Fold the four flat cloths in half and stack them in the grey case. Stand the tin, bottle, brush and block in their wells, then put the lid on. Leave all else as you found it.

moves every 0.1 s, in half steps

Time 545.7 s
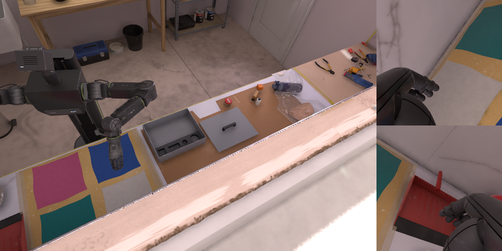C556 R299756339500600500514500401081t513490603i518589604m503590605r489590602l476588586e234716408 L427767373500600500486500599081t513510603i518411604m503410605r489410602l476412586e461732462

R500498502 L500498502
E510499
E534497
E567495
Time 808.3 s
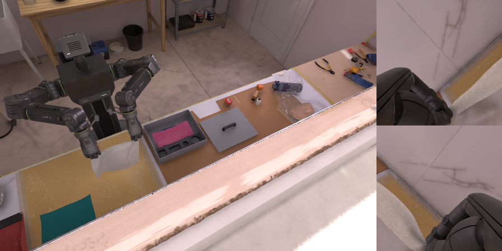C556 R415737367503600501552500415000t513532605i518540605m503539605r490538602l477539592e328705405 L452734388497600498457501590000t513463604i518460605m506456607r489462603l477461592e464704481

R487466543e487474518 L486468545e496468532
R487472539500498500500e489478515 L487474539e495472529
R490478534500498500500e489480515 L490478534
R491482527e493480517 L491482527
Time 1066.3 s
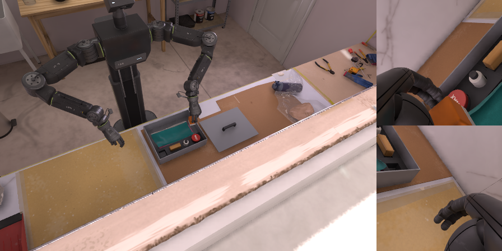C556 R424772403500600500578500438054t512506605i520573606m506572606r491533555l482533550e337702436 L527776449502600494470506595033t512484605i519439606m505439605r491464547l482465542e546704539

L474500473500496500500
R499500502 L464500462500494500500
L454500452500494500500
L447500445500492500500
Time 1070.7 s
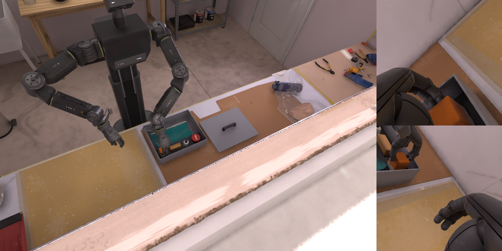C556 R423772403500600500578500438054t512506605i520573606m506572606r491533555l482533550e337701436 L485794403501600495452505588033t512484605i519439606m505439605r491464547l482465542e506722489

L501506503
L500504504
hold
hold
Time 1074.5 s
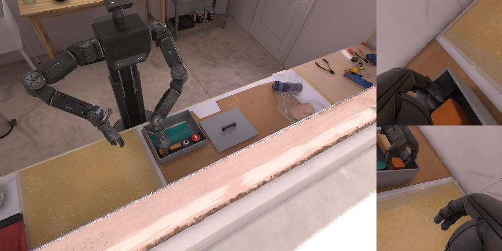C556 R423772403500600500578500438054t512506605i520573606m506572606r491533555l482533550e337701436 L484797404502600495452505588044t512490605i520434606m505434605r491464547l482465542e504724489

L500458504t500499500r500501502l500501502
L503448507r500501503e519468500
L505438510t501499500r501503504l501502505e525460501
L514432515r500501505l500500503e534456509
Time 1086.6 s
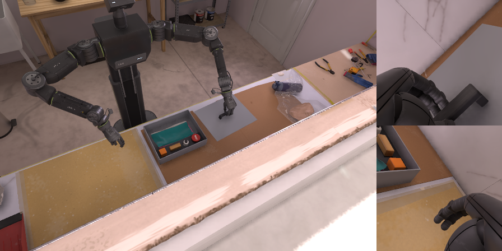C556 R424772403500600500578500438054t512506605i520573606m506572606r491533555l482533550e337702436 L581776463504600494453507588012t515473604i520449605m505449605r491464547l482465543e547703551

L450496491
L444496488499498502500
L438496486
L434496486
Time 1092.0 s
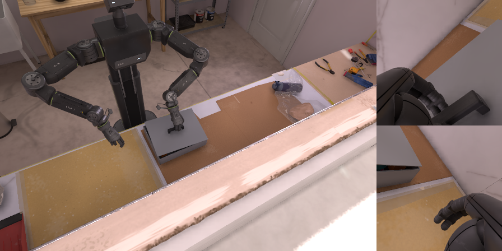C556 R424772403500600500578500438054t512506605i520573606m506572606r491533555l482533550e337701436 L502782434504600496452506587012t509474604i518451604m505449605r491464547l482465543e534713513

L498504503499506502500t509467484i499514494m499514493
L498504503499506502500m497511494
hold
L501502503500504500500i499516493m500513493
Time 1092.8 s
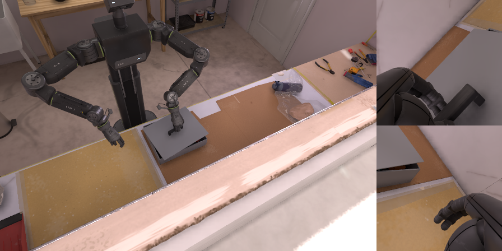C556 R424772403500600500578500438054t512506605i520573606m506572606r491533555l482533550e337701436 L502783434503600496456505590012t514474604i517448605m507450605r491464547l482465543e535713514

Lt503468484m498512494
hold
hold
hold
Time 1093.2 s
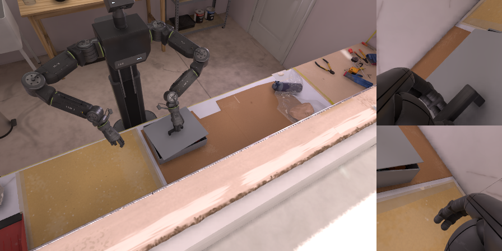C556 R424772403500600500578500438054t512506605i520573606m506572606r491533555l482533550e337701436 L502783434503600496456505590012t513474604i517448605m506450605r491464547l482465543e535713514

hold
hold
hold
hold
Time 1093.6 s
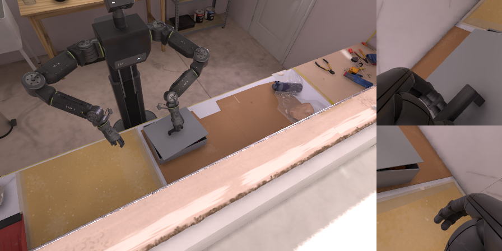C556 R424772403500600500578500438054t512506605i520573606m506572606r491533555l482533550e337701436 L502783434503600496456505590012t513474604i517448605m506450605r491464547l482465543e535713514

hold
hold
hold
hold
Lt502469484m498513494
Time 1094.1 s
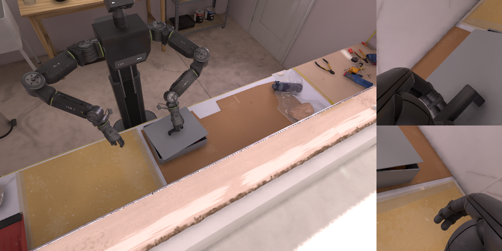C556 R424772403500600500578500438054t512506605i520573606m506572606r491533555l482533550e337701436 L502783434503600496456505590012t513474604i517448605m506450605r491464547l482465543e535713514

hold
hold
hold
Lm500514492
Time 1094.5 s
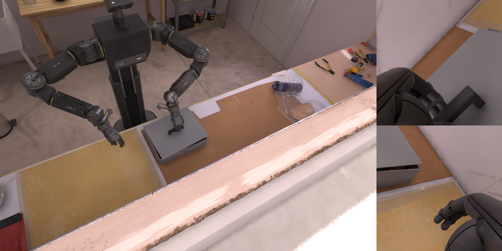C556 R424772403500600500578500438054t512506605i520573606m506572606r491533555l482533550e337701436 L502783434503600496456505590012t511473604i517448605m504449605r491464547l482465543e535713514

hold
hold
hold
hold
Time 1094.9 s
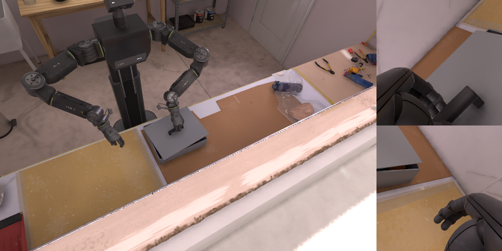C556 R424772403500600500578500438054t512506605i520573606m506572606r491533555l482533550e337701436 L502783434503600496456505590012t511474604i516448605m502450605r491464547l482465543e535713514

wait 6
Lt502473488i501515494m502512494
Lt502476490i501513495m502510495
Lt501478491m502509496
Lt501480492i500511496m501509496
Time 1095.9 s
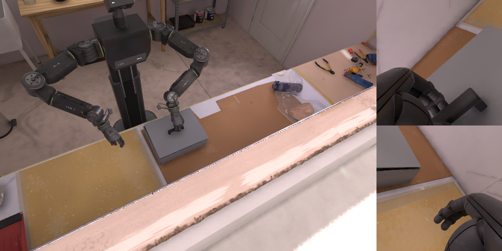C556 R424772403500600500578500438054t512506605i520573606m506572606r491533555l482533550e337701436 L502783434503600496456505590013t510474604i518449605m504449605r491464547l482465543e535713514

Lt503481493i500510496m500509496
Lt504482494i499509497
Lt505483494m499509496
Li499508497
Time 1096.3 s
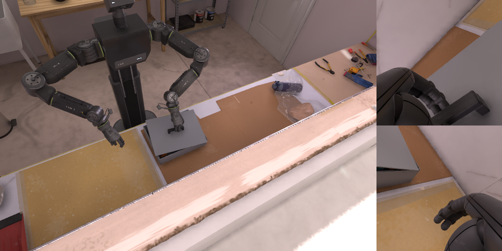C556 R424772403500600500578500438054t512506605i520573606m506572606r491533555l482533550e337701436 L502783434503600496456505590013t509474604i519449605m506448605r491464547l482465543e535713514

Lt505483494i499508497
hold
Lt504484495m499508497
hold
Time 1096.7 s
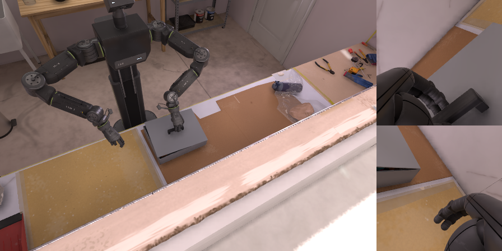C556 R424772403500600500578500438054t512506605i520573606m506572606r491533555l482533550e337701436 L502783434503600496456505590013t510474604i520449605m506448605r491464547l482465543e535713514

hold
hold
hold
hold
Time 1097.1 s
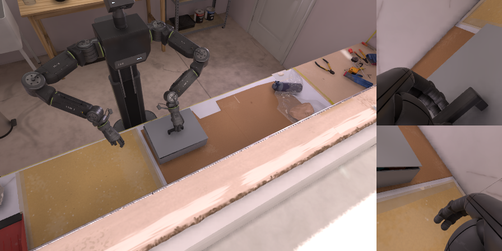C556 R424772403500600500578500438054t512506605i520573606m506572606r491533555l482533550e337701436 L502783434503600496456505590014t511475604i520449605m505449605r491464547l482465543e535713514

hold
hold
Lt504483494
hold
hold
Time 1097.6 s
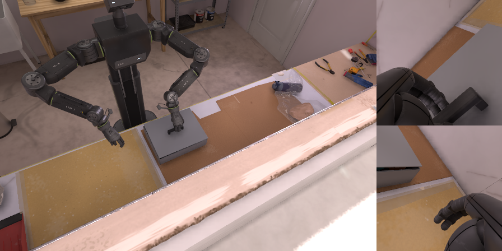C556 R424772403500600500578500438054t512506605i520573606m506572606r491533555l482533550e337701436 L502783434503600496456505590014t512475604i520449605m505449605r491464547l482465543e535713514

hold
hold
hold
hold
hold
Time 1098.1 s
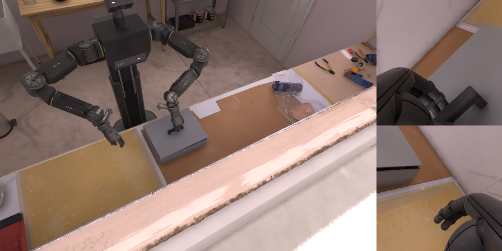C556 R424772403500600500578500438054t512506605i520573606m506572606r491533555l482533550e337701436 L502783434503600496456505590014t512474604i520448605m505449605r491464547l482465543e535713514

hold
hold
hold
hold
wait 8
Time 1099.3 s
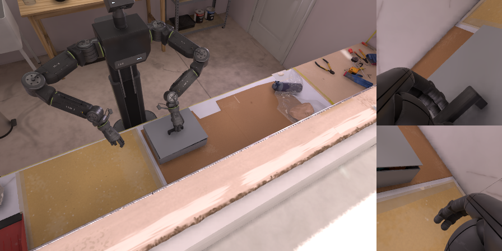C556 R424772403500600500578500438054t512506605i520573606m506572606r491533555l482533550e337701436 L502783434503600496456505590014t512474604i520448605m505449605r491464547l482465543e535713514

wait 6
Lt504483494
hold
hold
hold
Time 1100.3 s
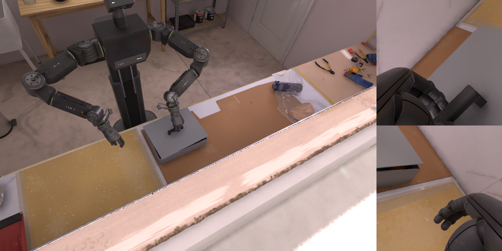C556 R424772403500600500578500438054t512506605i520573606m506572606r491533555l482533550e337701436 L502783434503600496456505590014t513474604i520448605m505449605r491464547l482465543e535713514

hold
hold
hold
hold
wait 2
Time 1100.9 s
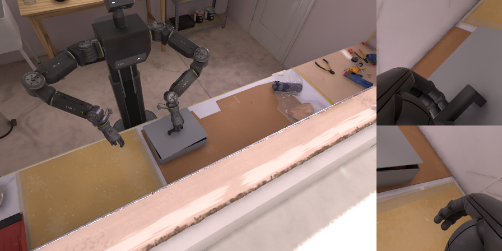C556 R424772403500600500578500438054t512506605i520573606m506572606r491533555l482533550e337701436 L502783434503600496456505590014t514474604i520448605m505449605r491464547l482465543e535713514

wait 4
L501498503
L501500503499502502500
L499500502499504502500t501483494
L499500502499506502500
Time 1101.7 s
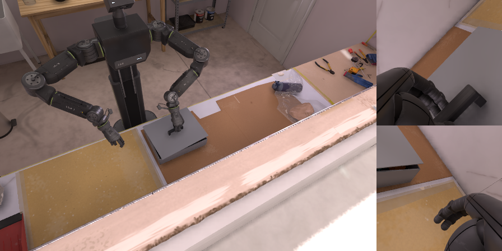C556 R424772403500600500578500438054t512506605i520573606m506572606r491533555l482533550e337702436 L502783434502600495457505590014t514474604i520448605m505449605r491464547l482465543e535713514

L499500502499506502500
L501502503499506502500
L500502504497506501500
L498502503498508499500
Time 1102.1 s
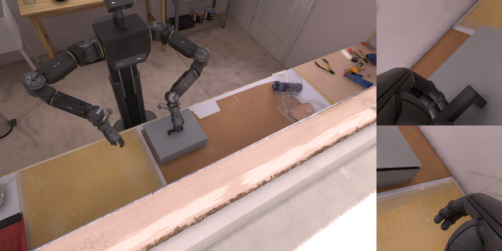C556 R424772403500600500578500438054t512506605i520573606m506572606r491533555l482533550e337701436 L502784434501600495460505592014t513474604i520448605m505449605r491464547l482465543e535714515

hold
L499500502500504500500
L499500502
L501502503499502502500
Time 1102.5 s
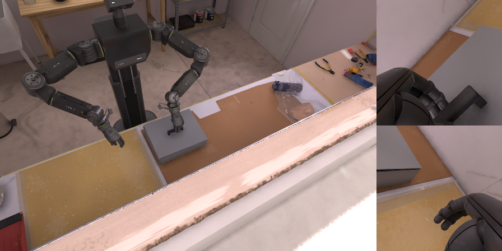C556 R424772403500600500578500438054t512506605i520573606m506572606r491533555l482533550e337701436 L502785434502600495463506593014t513474604i520448605m505449605r491464547l482465543e535714515

L501504503
L501504503
L501504503
L501506503
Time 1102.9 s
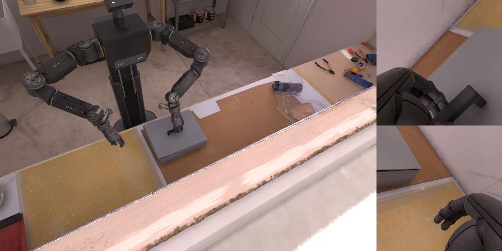C556 R423772403500600500578500438054t512506605i520573606m506572606r491533555l482533550e337701436 L502785434501600494463506593013t513474604i520448605m505449605r491464547l482465543e535714515

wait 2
L501502503
L501500503501500498500
L501498503
L500496504501498498500
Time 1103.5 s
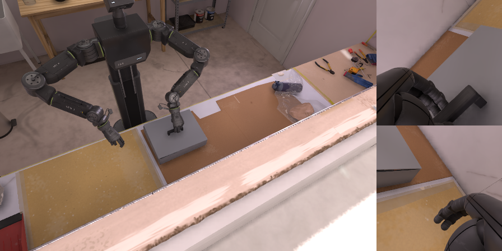C556 R424772403500600500578500438054t512506605i520573606m506572606r491533555l482533550e337702436 L502785434502600494463506593013t513474604i520448605m505449605r491464547l482465543e535714515

hold
L500496504500498500500
hold
L501496503500498500500
hold
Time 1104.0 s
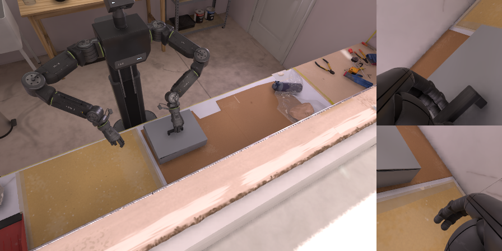C556 R424772403500600500578500438054t512506605i520573606m506572606r491533555l482533550e337702436 L502785434502600495462506592013t513474604i520448605m505449605r491464547l482465543e535714515

L499496502
hold
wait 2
L501496503
L501496503499498502500
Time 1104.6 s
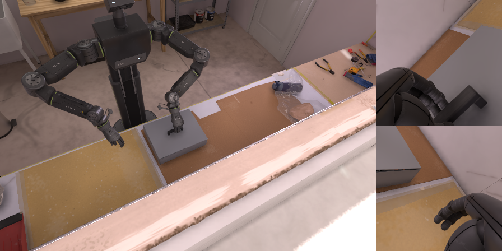C556 R424772403500600500578500438054t512506605i520573606m506572606r491533555l482533550e337701436 L502785434502600495462506592013t513474604i520448605m505449605r491464547l482465543e535714515

hold
L499496502
L499496502500498500500
hold
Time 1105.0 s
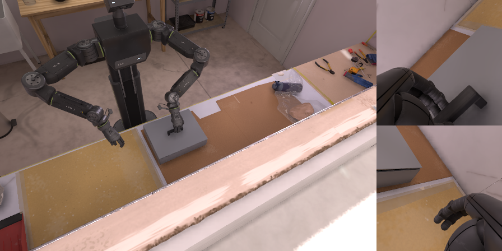C556 R424772403500600500578500438054t512506605i520573606m506572606r491533555l482533550e337701436 L502785434501600495460506592013t513474604i520448605m505449605r491464547l482465543e535714515

L501498503
hold
L500500504
L500502504
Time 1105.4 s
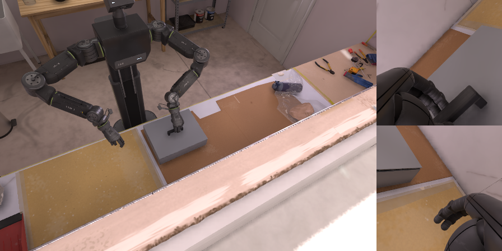C556 R424772403500600500578500438054t512506605i520573606m506572606r491533555l482533550e337701436 L502785434501600495460505592013t513474604i520448605m505449605r491464547l482465543e535715515

Le498500496
L501502503
L501502503
L501502503
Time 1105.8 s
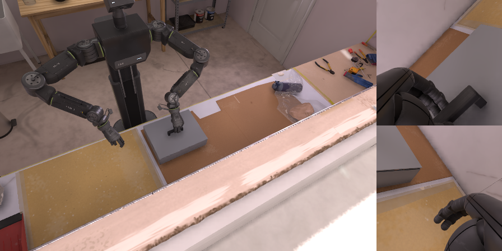C556 R424772403500600500578500438054t512506605i520573606m506572606r491533555l482533550e337701436 L502786434502600495460505592013t513474604i520448605m505449605r491464547l482465543e535715514

hold
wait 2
L500500504498498499500
hold
hold
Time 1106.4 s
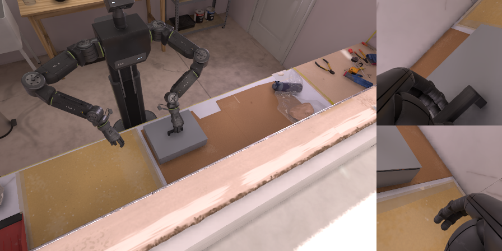C556 R424772403500600500578500438054t512506605i520573606m506572606r491533555l482533550e337701436 L502786434502600494460506591013t512474604i520448605m505449605r491464547l482465543e535715515

L497500505499498502500
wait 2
L501502503
L501502503
hold
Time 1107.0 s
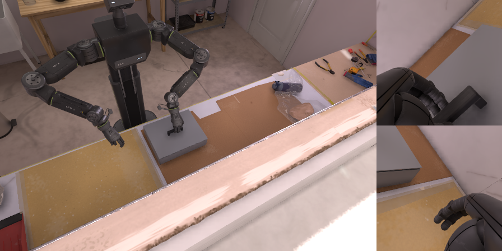C556 R423772403500600500578500438054t512506605i520573606m506572606r491533555l482533550e337701436 L502786434501600493459507591013t512474604i520448605m505449605r491464547l482465543e535715515

hold
L501500503503500499500
L501498503
L501496503t504483494
hold
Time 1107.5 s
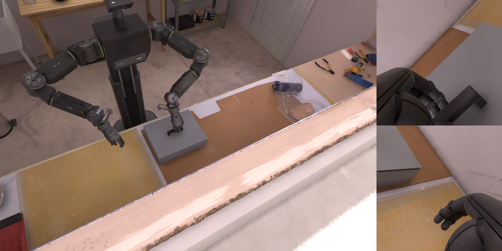C556 R424772403500600500578500438054t512506605i520573606m506572606r491533555l482533550e337701436 L502786434502600495459506591013t513474604i520448605m505449605r491464547l482465543e535715514

L500496504
hold
hold
L500498504
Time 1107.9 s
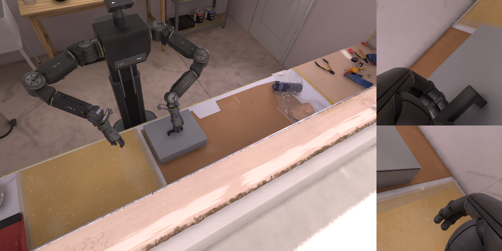C556 R424772403500600500578500438054t512506605i520573606m506572606r491533555l482533550e337701436 L502786434502600495459505591014t513474604i520448605m505449605r491464547l482465543e535715515

L500500504
L501502503
L501502503
L499502502
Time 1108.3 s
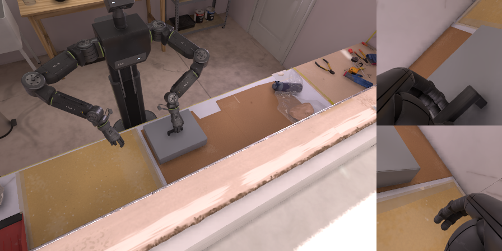C556 R424772403500600500578500438054t512506605i520573606m506572606r491533555l482533550e337701436 L502787435502600495459505591014t513474604i520448605m505449605r491464547l482465543e535715515

hold
hold
L501500503
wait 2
L501500503500502500500
L501502503
L501504503
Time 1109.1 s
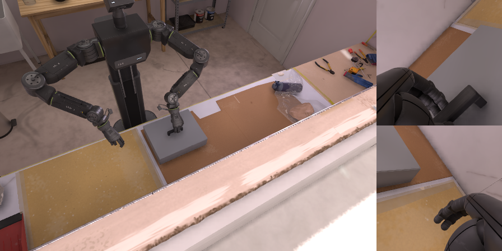C556 R424772403500600500578500438054t512506605i520573606m506572606r491533555l482533550e337701436 L502787435502600495460506591013t513474604i520448605m505449605r491464547l482465543e535716515

L501506503
L501508503
hold
Lt502484495m500507497
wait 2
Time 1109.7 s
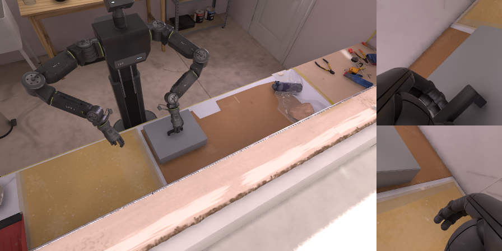C556 R423772403500600500578500438054t512506605i520573606m506572606r491533555l482533550e337701436 L502787434502600494460506591013t513474604i520449605m505449605r491464547l482465543e535716515

L501504503
L501500503e499492495
L501498503
L499496502
L499494502
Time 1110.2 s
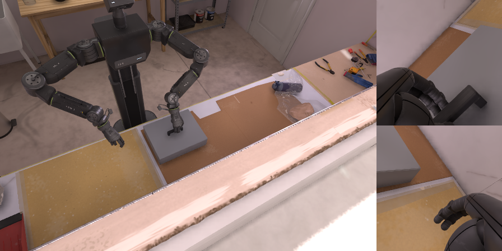C556 R424772403500600500578500438054t512506605i520573606m506572606r491533555l482533550e337702436 L502787434502600495460505591014t513475604i520449605m506449605r491464547l482465543e535715514

L501492503
L501492503
hold
hold
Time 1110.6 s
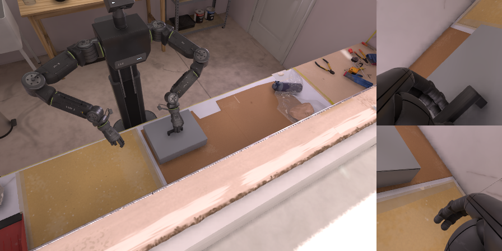C556 R424772403500600500578500438054t512506605i520573606m506572606r491533555l482533550e337702436 L502786434502600495460505591014t513475604i520449605m506449605r491464547l482465543e535714514

hold
Lt502482494
hold
L499498502498500499500
L499500502
L499504502
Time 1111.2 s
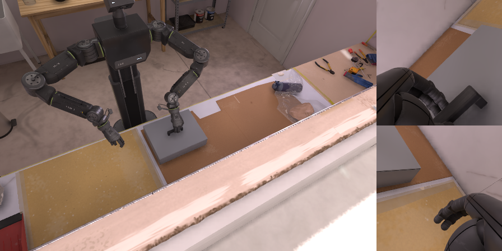C556 R424772403500600500578500438054t512506605i520573606m506572606r491533555l482533550e337701436 L502786434502600494460506591014t513475604i520449605m506449605r491464547l482465543e535715514

L501506503
L501506503
L500506504
L501510503
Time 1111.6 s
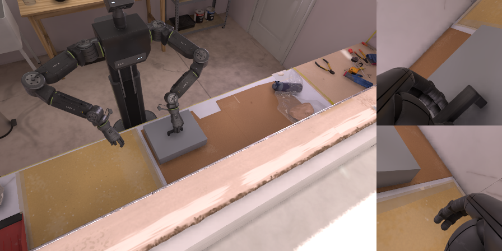C556 R423772403500600500578500438054t512506605i520573606m506572606r491533555l482533550e337701436 L502787434502600494460506591013t513474604i520448605m506449605r491464547l482465543e535715514

L501512503
L501514503
L501516503
hold
